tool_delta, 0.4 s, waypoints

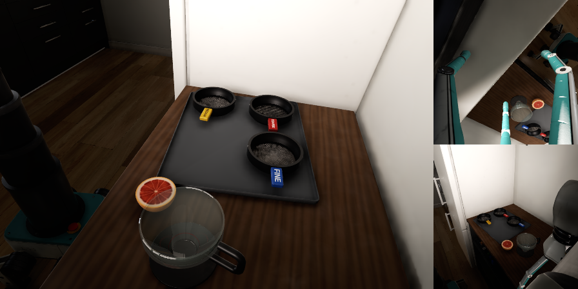R -286 204 11, 0 100 1, 7 -1 100, 175, tips 0 -96 200, 83 48 200, -83 48 200. Base. Camera 440, 3 63 77, 100 -5 0

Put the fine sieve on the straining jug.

R500504497501500500500 B520577501
